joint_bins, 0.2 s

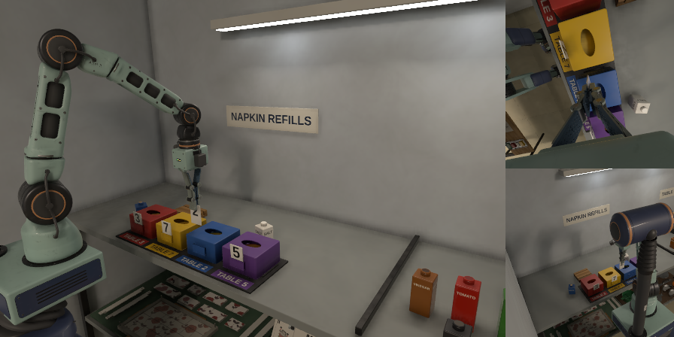R joints 15 9 -5 117 1 54 -111, 401 -135 165, 1 0 -100, 100 0 1, 2. Torso joints 337. Base. Camera -323 -917 562, 77 58 -27, 60 -80 -3

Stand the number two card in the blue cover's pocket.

140 121 120 137 128 126 108 0 128 128 128 128
